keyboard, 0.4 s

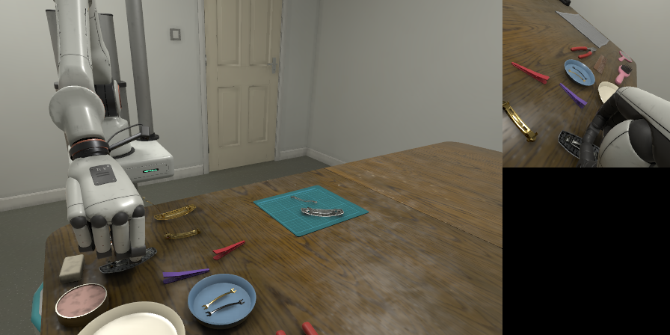R -217 359 469, 2 100 -2, 59 -3 -80, 0, tips 24 59 154, 27 74 156, 9 63 91, -14 60 82, -31 59 74. Camera 368, 1 35 94, 100 -2 0

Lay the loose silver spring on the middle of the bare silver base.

> f5
